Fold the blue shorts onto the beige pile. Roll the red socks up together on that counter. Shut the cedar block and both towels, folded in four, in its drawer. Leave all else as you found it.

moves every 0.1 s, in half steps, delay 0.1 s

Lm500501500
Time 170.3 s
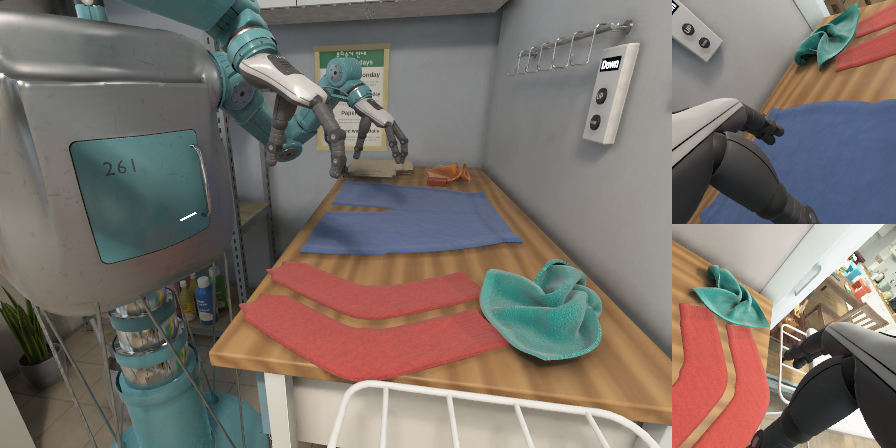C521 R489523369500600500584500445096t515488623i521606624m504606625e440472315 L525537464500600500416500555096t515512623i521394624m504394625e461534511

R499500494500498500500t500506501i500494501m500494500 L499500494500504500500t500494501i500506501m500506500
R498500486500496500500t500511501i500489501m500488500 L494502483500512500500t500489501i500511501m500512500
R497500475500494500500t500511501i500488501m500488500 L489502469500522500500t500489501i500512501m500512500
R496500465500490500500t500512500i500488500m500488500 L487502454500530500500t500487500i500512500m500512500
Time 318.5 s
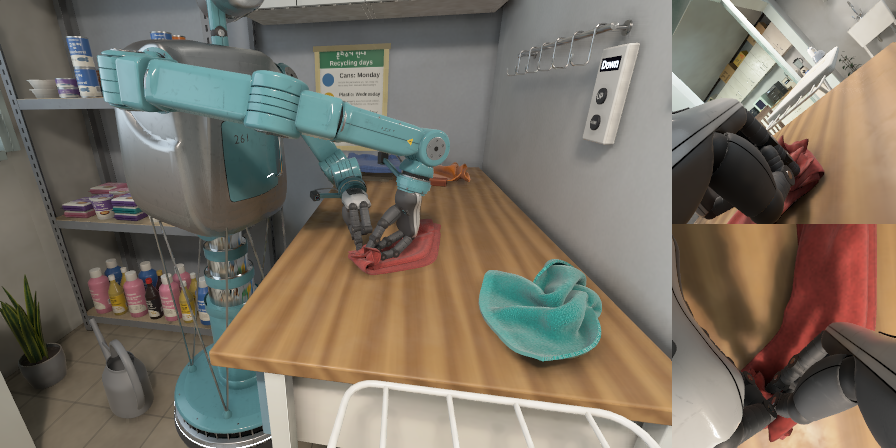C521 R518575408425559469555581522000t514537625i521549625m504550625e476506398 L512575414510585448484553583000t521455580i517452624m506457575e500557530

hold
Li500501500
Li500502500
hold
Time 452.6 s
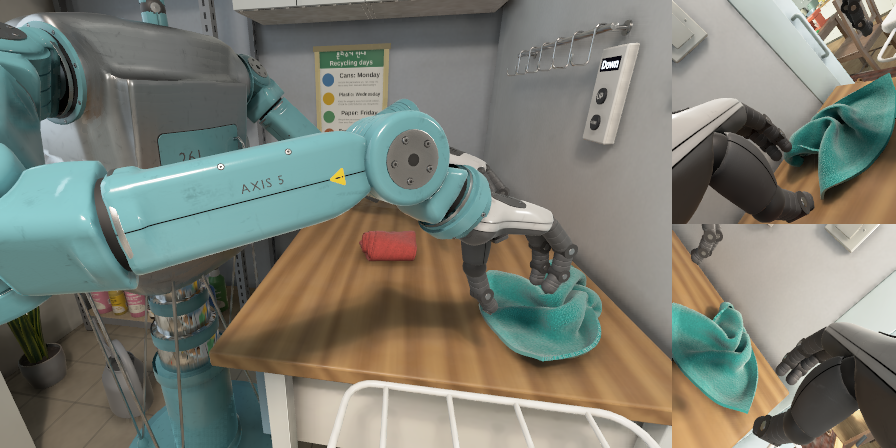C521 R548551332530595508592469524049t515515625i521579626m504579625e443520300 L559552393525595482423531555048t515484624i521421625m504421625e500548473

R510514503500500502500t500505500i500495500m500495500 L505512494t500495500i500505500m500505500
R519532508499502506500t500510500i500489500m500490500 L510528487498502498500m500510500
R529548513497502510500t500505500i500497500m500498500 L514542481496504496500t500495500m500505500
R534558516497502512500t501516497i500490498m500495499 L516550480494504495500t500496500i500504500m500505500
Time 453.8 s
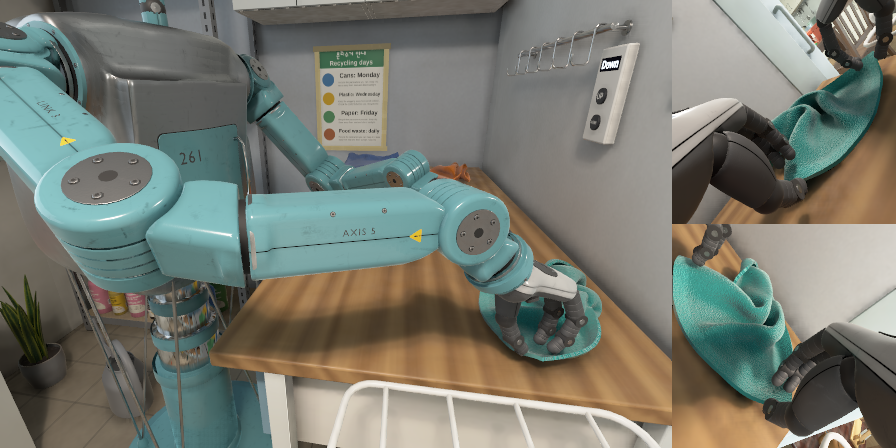C521 R559575337514599503597485521020t515531623i521565624m504568624e458524317 L565573385530592476428539558020t516469623i521434624m504433624e494553471

R502514500 L502514498
R500508500 L500508500
L500504500i500499500
R500502500t500499500
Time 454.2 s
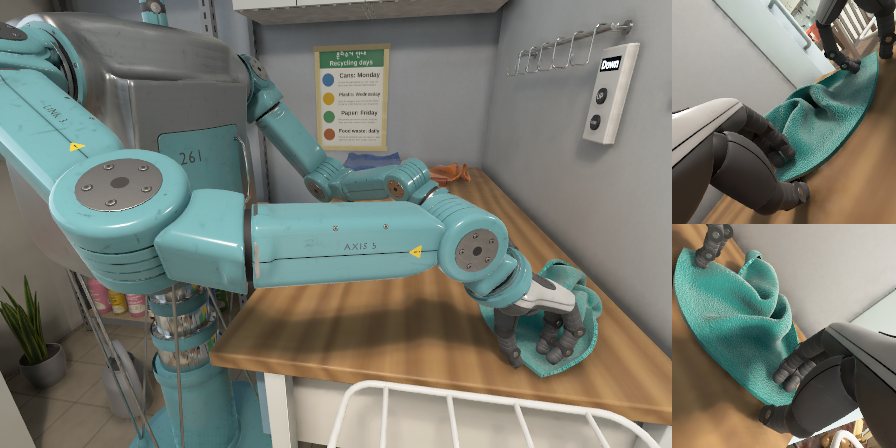C521 R559577337515599503597485521027t515526624i521568625m504568625e459525318 L565576385530592476428539558029t515475624i521431625m504431625e494553470

hold
hold
R500502500500500496500t500505500i500496500m500496500 L502502500498500498500t500496500i500506500m500505500
R500502500501500490500 L502502500496500496500
R500502500504500486500i500496500m500496500 L502502498495500493500t500496500i500506500m500506500
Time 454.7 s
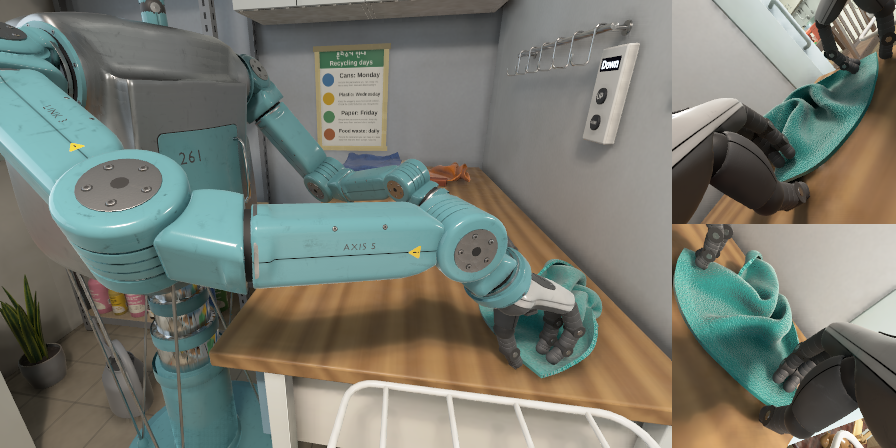C521 R559577337516599503596483521024t515527624i521566625m504566625e458526317 L565576385531592475429540557025t515473624i521433626m504433626e493554471

R502502498504500482500t500504500i500496500m500496500 L502502496493500493500t500496501i500506500m500506500
R502502500504500478500t500504500i500496500m500496500 L502502498493500491500t500497500i500506500m500506500
R500504500504500478500i500496500m500496500 L502502498493500491500t500496500i500506500m500506500
R502504500504500478500t500504500i500496500m500496500 L502502498493500491500t500495500i500506500m500506500
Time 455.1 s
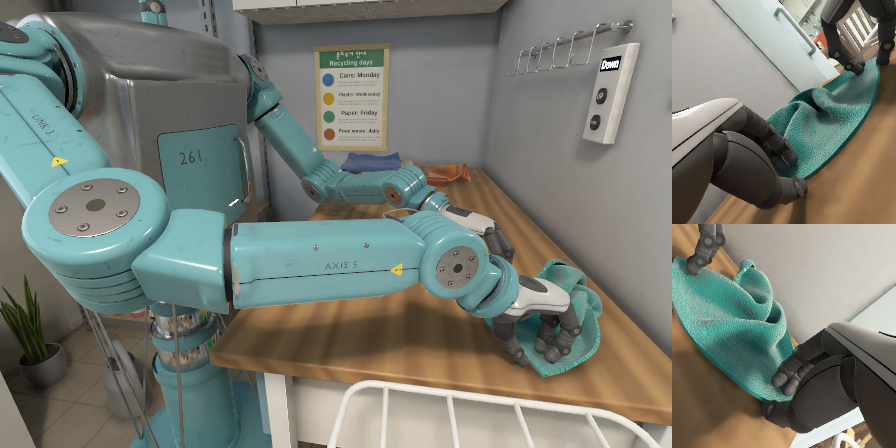C521 R560577337529595506593470520013t515533624i521561625m504561625e453530315 L566576385536588471431547555013t516469624i521441626m504440626e491556471

R502504498504500478500t500503500i500496500m500496500 L504502498493500491500i500506500m500506500
R502504500504500478500t500503500i500495500m500496500 L504502498493500491500t500495500i500507500m500506500
R502504500504500478500t500503500i500495500m500496500 L502502498493500491500t499495500i500507499m500506500
R502504500504500478500t500503500i500495500m500496500 L502504498493500491500t499495500i500507499m500506500
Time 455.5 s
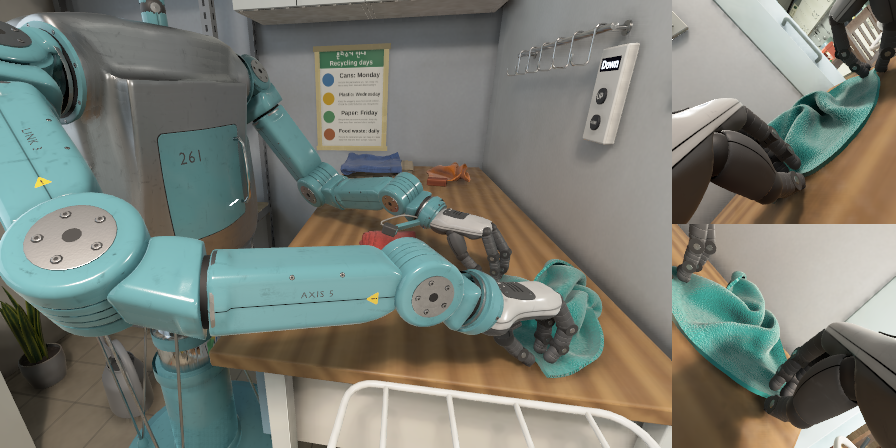C521 R561577337543590509588456519004t515538624i521557625m504557625e449535314 L567576384542584466434554553001t516463625i521448626m504447626e488558471

R502502498504500480500i500495500m500495500 L502504498493500493500t500495500m500505500
R502502498504500482500t500503501i500495500m500495500 L502500498495500493500t500493500m500504499
R500502500502500486500i500494499m500495500 L502500498496500496500t500492499
R500502500t500504500m500495500 Lt500492499
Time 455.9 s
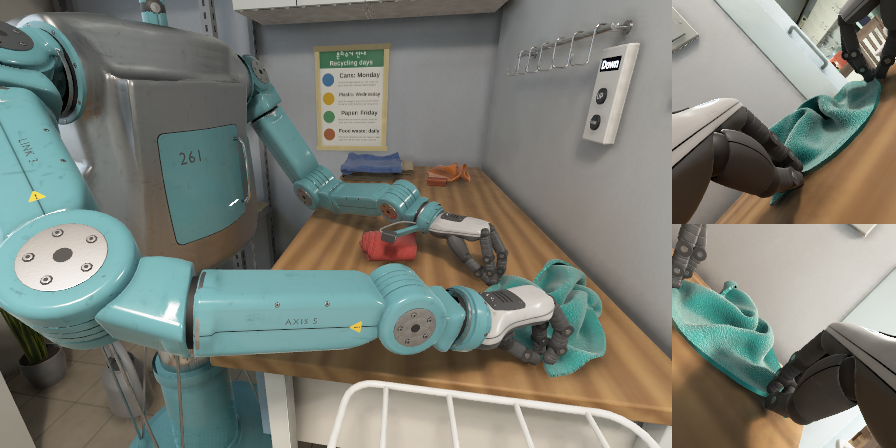C521 R562577337555583512581444518000t515540625i521552626m504551625e446537314 L567577383546580463437560550000t515461626i521451625m504453626e486559471

Rt500506500m500496500 Lt501489496i499506498m500503498
Ri500496499 Lt503476489i498515493m501508495
Rt501508497i499493497m500497498 Lt505465481i497523488m501512493
Rt502524491i498483493m501491496 Lt506463479i497525486m501512492
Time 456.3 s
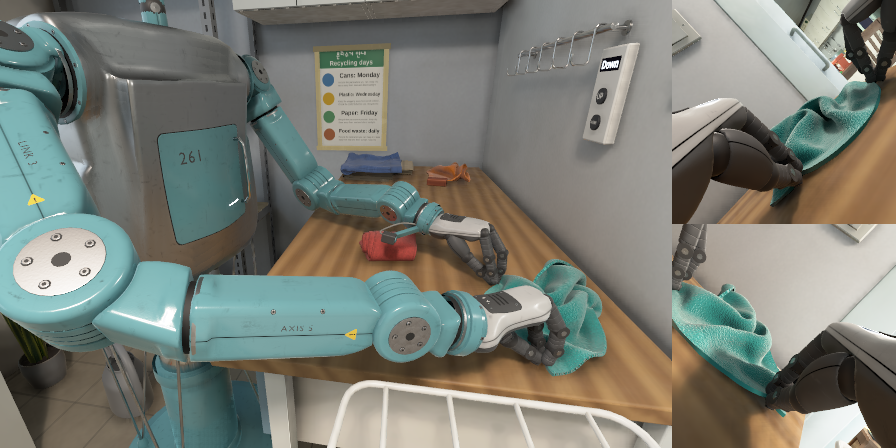C521 R562577337557582512580442518000t515542626i522551626m504549626e446537314 L568577383546580462438560550000t514458625i521451625m505453625e486559471

Rt504536482i496476487m501487493 Lt506465480m500512493
Rt506539480i497474486m501487493 Lt506466481
R500500500i497475486
Rt506538480
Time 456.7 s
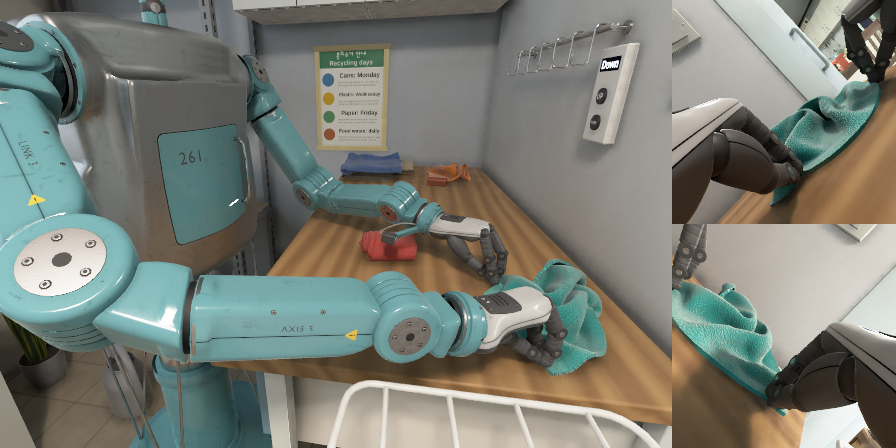C521 R562577337556582512580442518000t514545625i522548625m505547625e446538314 L568577383546580462438560550000t514455624i521452625m505454625e486559471

R500498500
R500492500502500504500 L500494500502498502500
R500486500499500506500 L500486500506498505500
R500482502499502508500 L498480500507498507500
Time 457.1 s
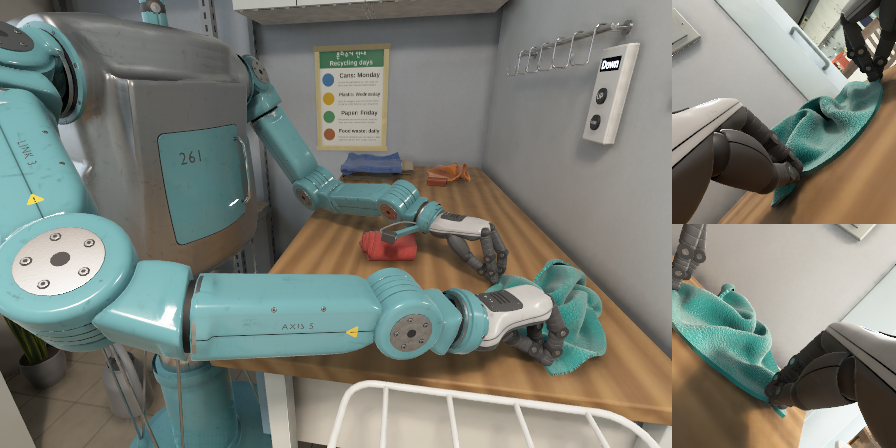C521 R562576337555583512581444518000t514546625i522548625m504547626e446537314 L568575383545581464436558551000t514455624i521452625m505454625e487558470

R498482502499502508500 L498482500505498507500
R498482502499502508500 L498482500505498507500
R500482500499502508500 L498484500505498507500
L500490500
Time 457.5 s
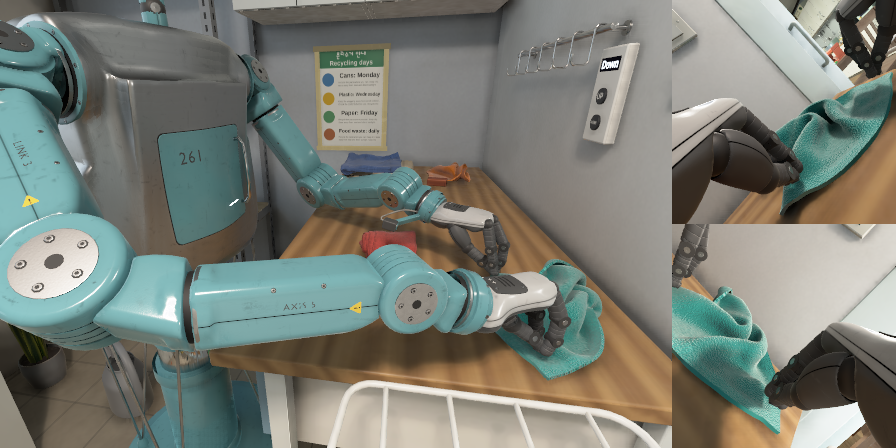C521 R561572337550586511585449517000t514546625i522548625m504547626e447537314 L567572383542585468433553552000t514455624i521452625m505454625e489557470

R500496500 Lt501502500i500499500m500496500
Rt501497500i499502500m500504500 Li500498500
Lt501498500i499501500m500498500
Lt503479491i498513494m500505497
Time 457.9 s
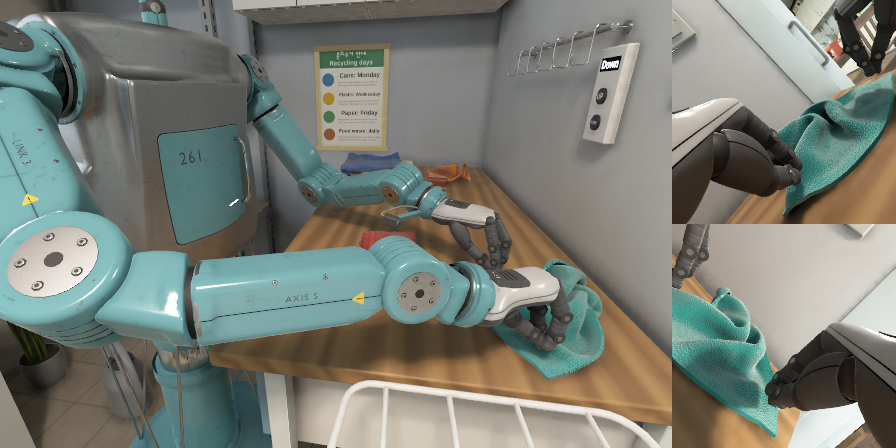C521 R561572337549586510585450516000t514543625i522552626m504549625e447537314 L567571384541585468432552552000t514458624i521449626m505451625e489556470

Rt502511496i499492497m500497498 Lt502481493i499512495m500505498
Rt503518492i499487495m500495497 Lt501494497i500505498m500501499
Rt502514495i499490496m500496498 Lt501500499i500501499m500499500
Rt501505498i499496499m500499500 Li499500500
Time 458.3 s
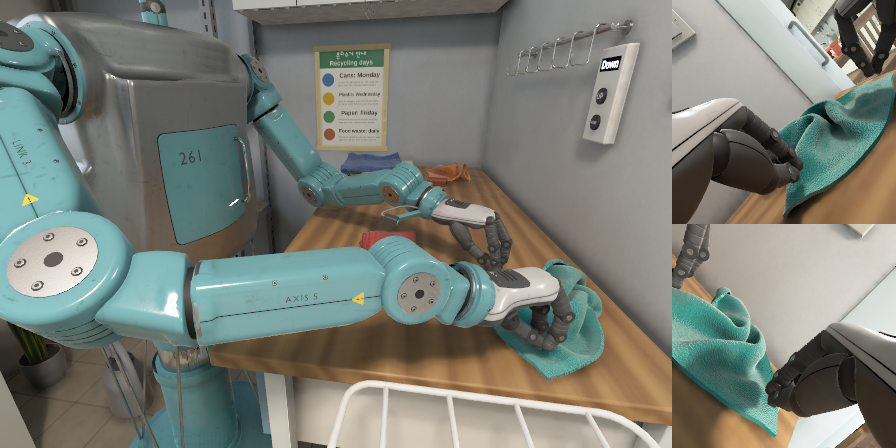C521 R561572337549586510585450516000t514545624i522551625m504549625e447537314 L567571383541585468432552552000t514457624i522449625m504450625e489557470

Rt500500499i499499499m500501500 Lt500498499i500502499
Rt500500499
Rt500500499i500499499
Rt501502499
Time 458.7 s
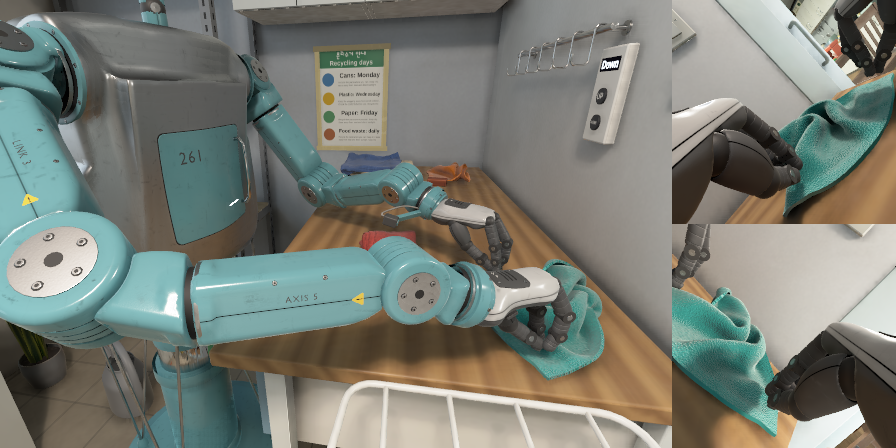C521 R561572337549586510585450516000t513541624i522549625m504550625e447537314 L567571383541585468432552552000t514457623i523449625m504450625e489557470

Rt501504499i500501500
Rm500499500
hold
Rt501504499
Rt501503499i501502500 Lm500501500
hold
Li499502500
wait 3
Li500502499
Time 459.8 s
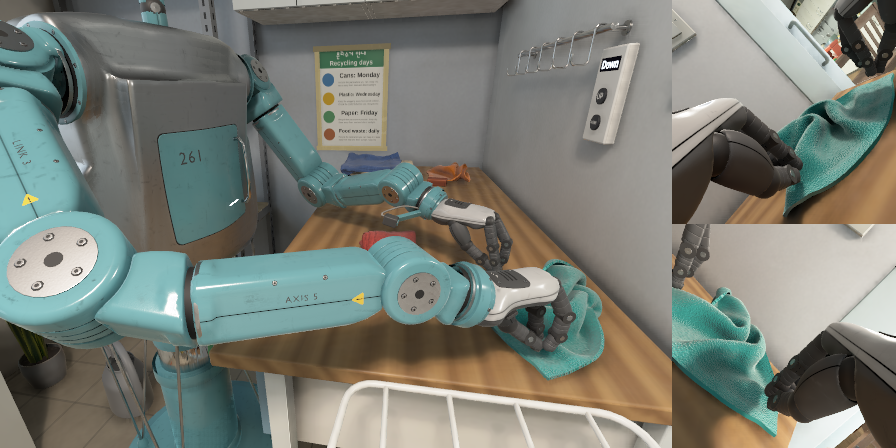C521 R561572337549586510585450516000t513541624i522548625m504550625e447537314 L567571383541585468432552552000t514457624i522449626m504450625e489557470

hold
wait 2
Ri500503501
hold
hold
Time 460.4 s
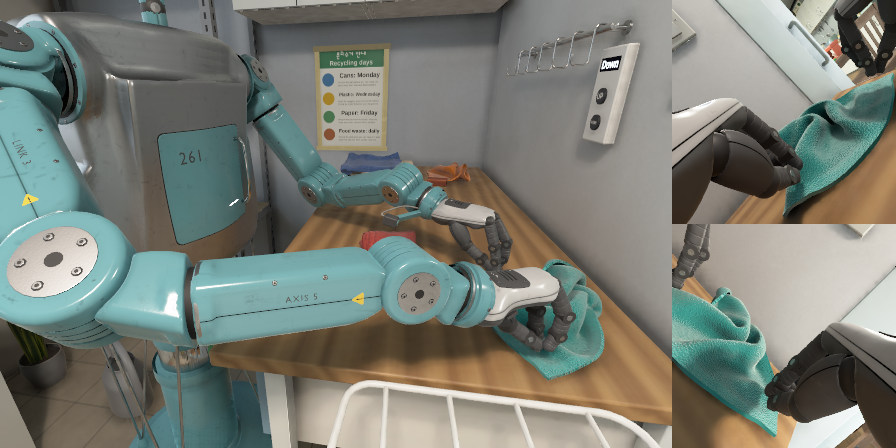C521 R561572337549586510585450516000t513541624i522549625m504550625e447537314 L567571383541585468432552552000t514457623i522449626m504450625e489557470

Ri500501500
Rt500503499
hold
hold
Rt501503499
hold
Ri501502500
hold
hold
hold
hold
hold
hold
hold
hold
Rt500503499
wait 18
Li499503499
hold
hold
hold
Li500502499
hold
hold
R504498502497500506500t500501499i501505501m500501500 L502498498504500504500t500499500i500501500m500499500
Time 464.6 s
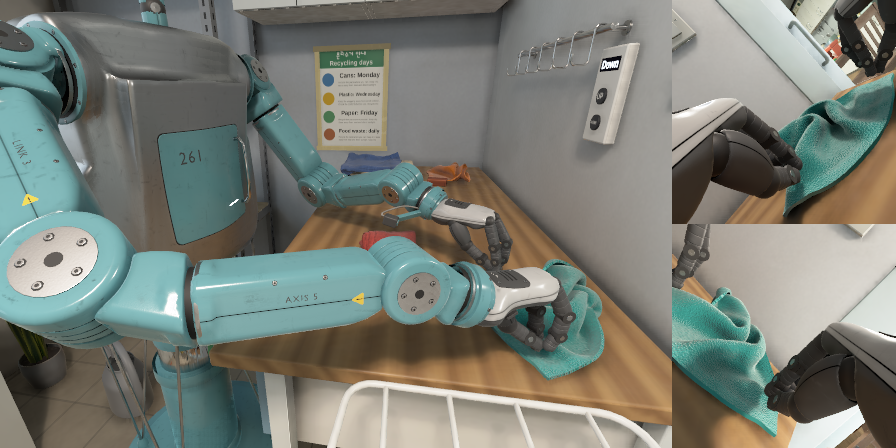C521 R561572337549586510585450516000t513541624i522549625m504550625e447537314 L567571383541585468432552552000t514457623i522449626m504450625e489557470

R508496503497500512500t500492500i502513502m500510501 L507496495509500509500t500508501i501492501m500490501
R511496505496500518500t500481500i502522502m500515501 L511496493512500515500t500520501i500482501m500482501
R515494508496500522500t501478500i501524501m500518500 L513496491514500520500t500524500i500482500m500479500
R515494508495500524500i500518500m500514500 L515494492516500522500t500517500i499483500m500484500
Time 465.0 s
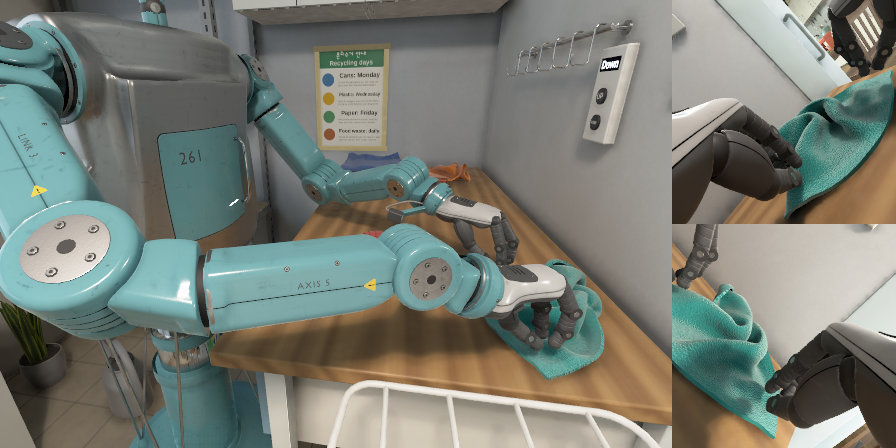C521 R563571338541591508589459518016t513530624i524562628m504560626e452533316 L568571383534590474428543555015t514468625i523438627m504438626e495552466

R515496506495500526500t501492500i498510498m500511500 L515494492518500520500i499491499
R513496506495500526500 L513496491518500520500e537460472
R511496505495498526500i498500499 L511498493516500522500t501501500
R509498505495500526500t500501500 L511498495516500522500t501500500i499500500
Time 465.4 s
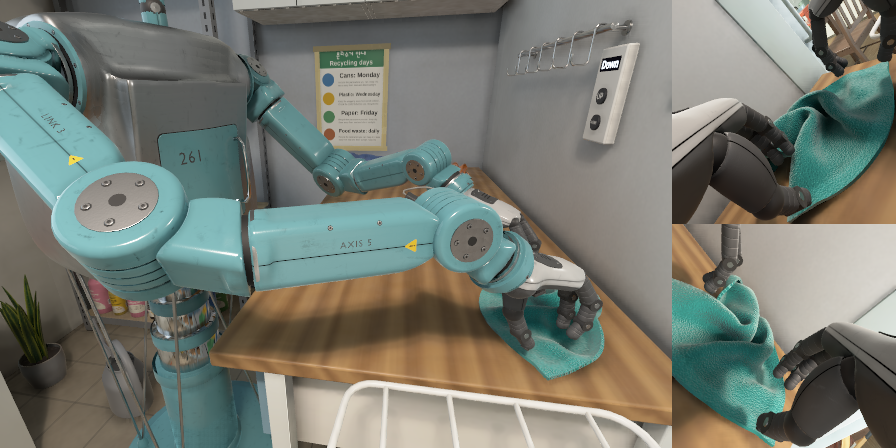C521 R565571339523597505595476519041t514518624i522575626m504573626e461525321 L571570381520597486423524559040t514481624i522426626m504426626e503544460

R510498503495500524500i500499500 L507498495516502520500
R508498503493500523500t501501500 L504498496516500520500
R506500503494500521500i500499499 L504500496514500518500
R504504502 L504504498509500511500
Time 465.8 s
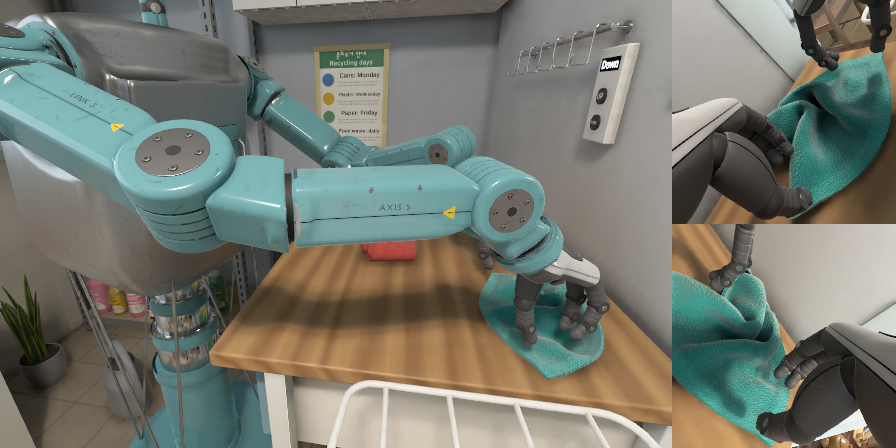C521 R566570340505600501598495520040t515519624i522574626m504574626e470517331 L572570381504600497421505561040t515481624i521426626m504426626e507536453

R500512500500500504500 L500512498
R500520500 L500520500
R500526500 L500526500
R500524500 L500524500
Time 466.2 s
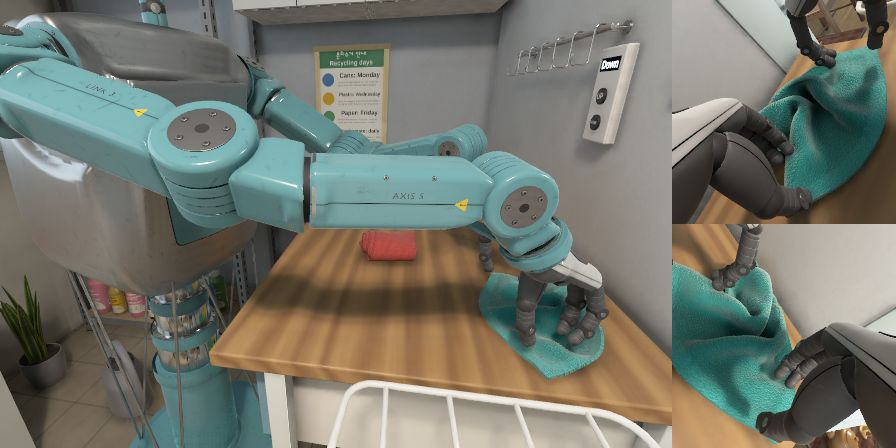C521 R566574340502600500598498520039t515519624i521573625m504574626e471517334 L572573381501600499421501561039t515481624i521426626m504426626e507536452

R500518500 L500518500
R500510500 L500510500
hold
hold
